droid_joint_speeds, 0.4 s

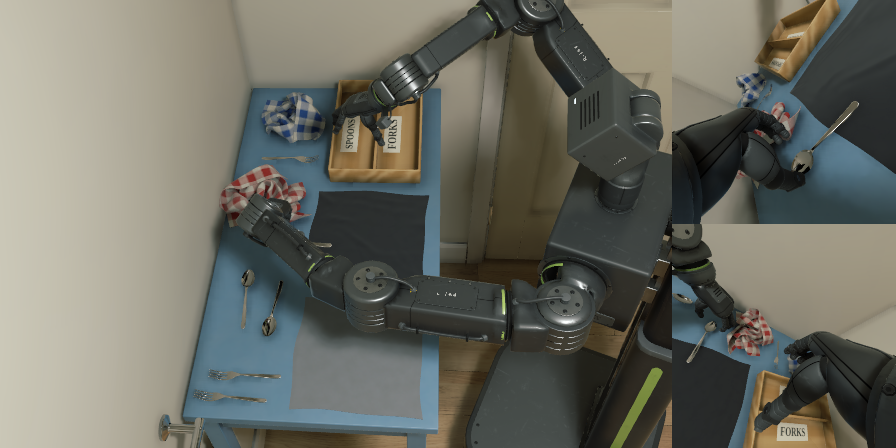R joints 127 26 -113 97 -93 67 -108, 565 -64 1003, 0 0 -100, 100 0 0, 81, tips 13 -10 103, 18 89 104, 3 90 105, -11 90 102, -24 88 86. L joints 89 21 -97 45 124 -58 -66, 682 109 829, 13 3 -99, -23 97 0, 49, tips 12 -8 105, 20 -70 105, 5 -70 106, -8 -34 56, -18 -33 50. Torso joints 583. Base. Camera 38 902 2154, 32 -51 -79, -89 -44 -8

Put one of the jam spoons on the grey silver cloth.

[0.00, 0.00, 0.00, 0.00, 0.00, 0.00, 0.00, 0.00, 0.000, 0.000, 0.000, 0.000, 0.000, 0.000, 0.000, 0.000, 0.000, 0.000, 0.000, 0.000, 0.000, 0.000, 0.000, -0.04, 0.03, -0.04, 0.00, -0.04, 0.10, 0.20, 0.46, 0.001, -0.013, -0.001, 0.000, 0.007, 0.000, 0.000, 0.008, -0.001, 0.000, 0.000, 0.000, 0.000, 0.000, 0.000, 0.000, 0.000, 0.000, 0.000]
